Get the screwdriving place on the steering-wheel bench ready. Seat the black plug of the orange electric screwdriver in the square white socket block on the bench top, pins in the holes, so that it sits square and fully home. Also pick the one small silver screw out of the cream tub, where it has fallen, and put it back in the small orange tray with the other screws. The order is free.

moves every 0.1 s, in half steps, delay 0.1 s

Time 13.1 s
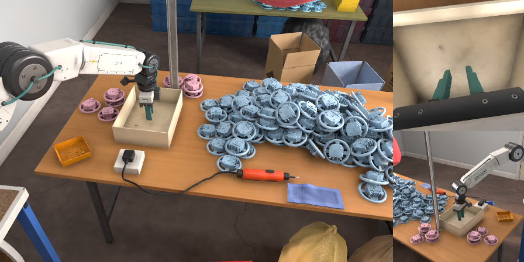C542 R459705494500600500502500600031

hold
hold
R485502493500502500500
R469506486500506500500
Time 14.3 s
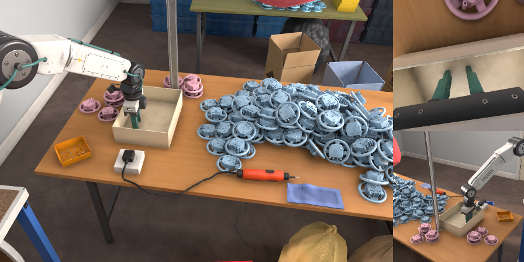C542 R447711488500600500510500599031

R500500500
hold
R500498500500500500525
R500486500
R500474500
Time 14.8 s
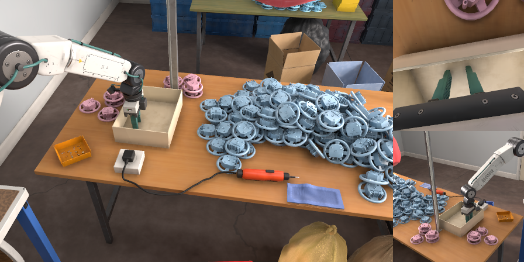C542 R447711488500600500510500599031

R500468500
R500468500
R500470500
R500474500
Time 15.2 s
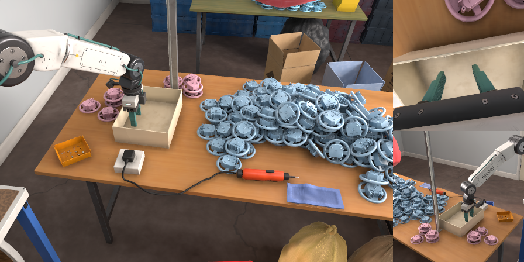C542 R447704488500600500510500599056

R500484500
hold
hold
R481512490500498500486
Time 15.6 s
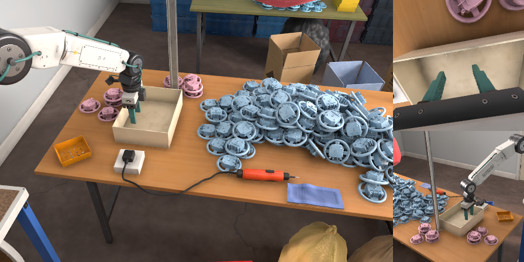C542 R447702488500600500510500599056

R462524479500496500474
R458530477500496500500
R465532481500496500500
R479530488
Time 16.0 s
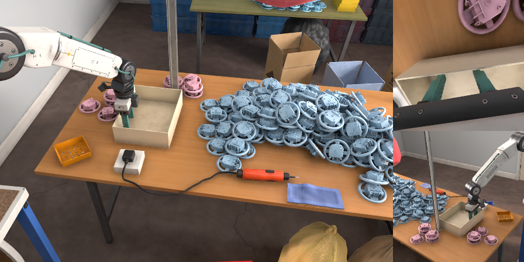C542 R440707484500600500508500600055

R492526495
R500516500
R500504500
hold
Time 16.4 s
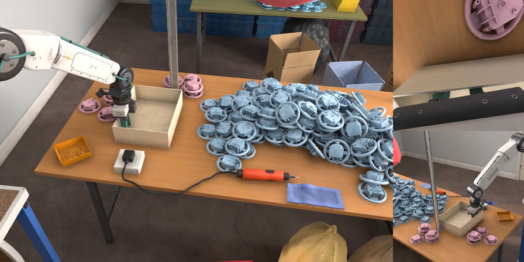C542 R438712483500600500507500600030

hold
R500500500500500500470
hold
hold
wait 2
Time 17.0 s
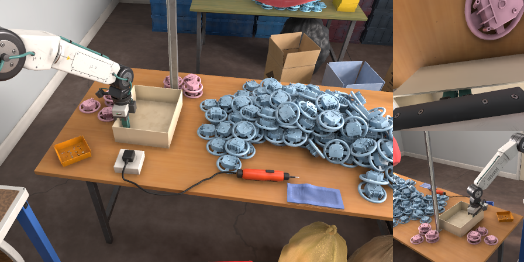C542 R438712483500600500507500600004

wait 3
R500478500500498500500
R502450500
R504418500500496500500
R500400496500492500500
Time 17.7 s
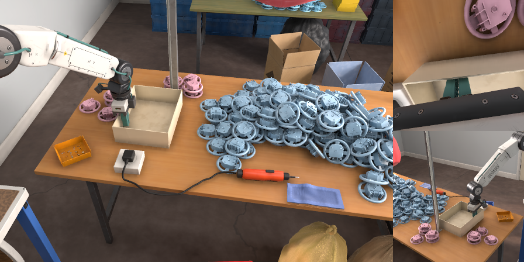C542 R438704483500600500506500600004

R481396482500484500500
R457414465500474500500
R430456446500464500500
R413496433498458500500
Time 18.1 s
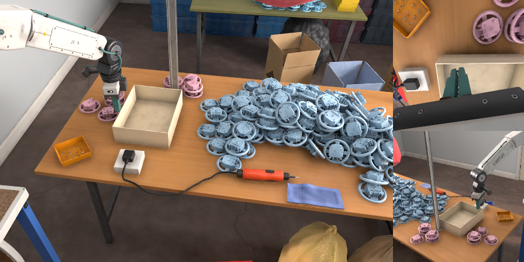C542 R432684478500600501490499599004

R405516426498456502500
R405522428500456502500
R413534433500462500500
R422544440498470500500
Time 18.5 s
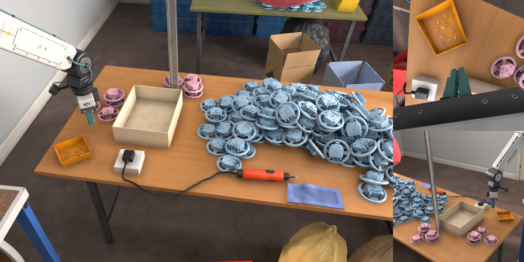C542 R412688462500600501458499591004

R445542458498482502500
R468532475500490502500
R487520489
hold
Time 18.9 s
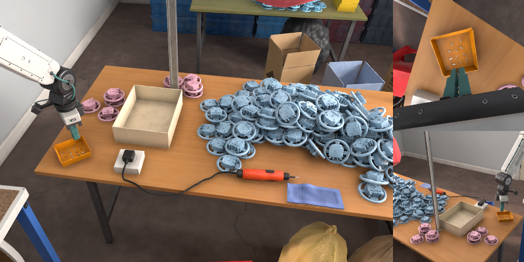C542 R401696453500600500447500585004

hold
hold
R489508483
R475518464
R466526451
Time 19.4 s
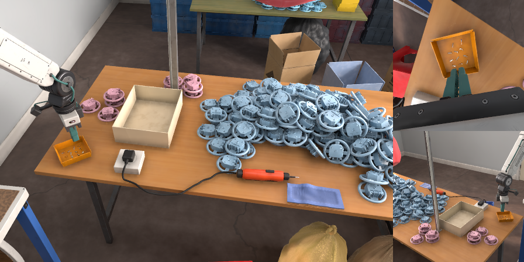C542 R400698452500600500447500585004

R462534447
R473538462
R487540483
R496534494
